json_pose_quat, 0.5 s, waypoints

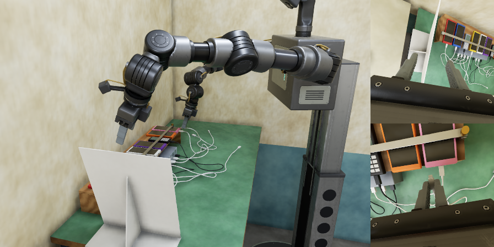R 548 -325 145, 29 -6 -95, -21 -98 0, 11. L 710 516 424, 33 -36 -87, -27 -92 28, 60. Base. Camera 543 1330 732, 0 -94 -33, -100 0 0
{"right": {"position": [0.548, -0.325, 0.145], "rotation": [0.017, 0.983, -0.102, 0.151], "gripper": 0.011}, "left": {"position": [0.710, 0.516, 0.424], "rotation": [0.165, 0.961, -0.108, 0.193], "gripper": 0.060}, "base": [0.000, 0.000, 0.000]}

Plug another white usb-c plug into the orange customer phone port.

{"right": {"position": [0.566, -0.263, 0.115], "rotation": [0.023, 0.978, -0.137, 0.158], "gripper": 0.000}, "left": {"position": [0.711, 0.516, 0.424], "rotation": [0.166, 0.961, -0.109, 0.193]}}
